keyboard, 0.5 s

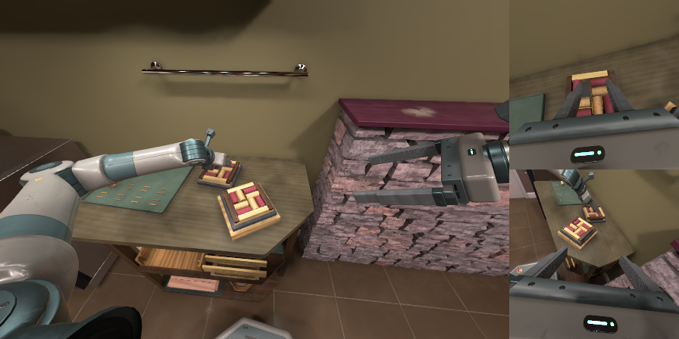R 263 270 284, -58 65 50, 60 -8 80, 128. L -148 488 607, 16 71 69, 97 0 -23, 58. Base. Camera 1367, 0 66 75, 100 0 0

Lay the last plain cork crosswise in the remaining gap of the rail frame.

R> a1 L> a118 r5 s18 q1 z4
